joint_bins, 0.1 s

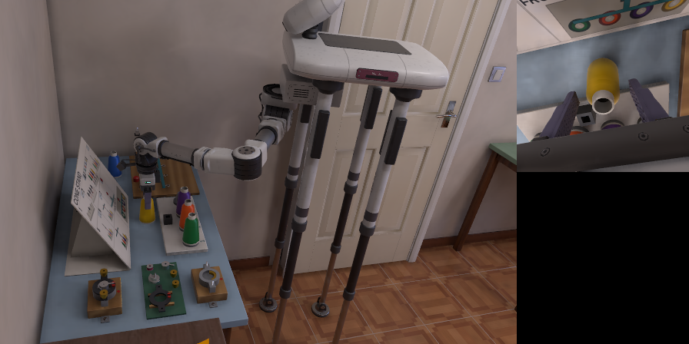R joints -77 87 96 106 94 85 136, 685 197 87, 0 0 -100, 25 -97 0, 68. Torso joints 667. Base. Camera 432 1552 998, -8 -87 -49, -99 3 11

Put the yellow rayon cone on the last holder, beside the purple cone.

128 128 128 128 128 128 128 158 128 128 128 128
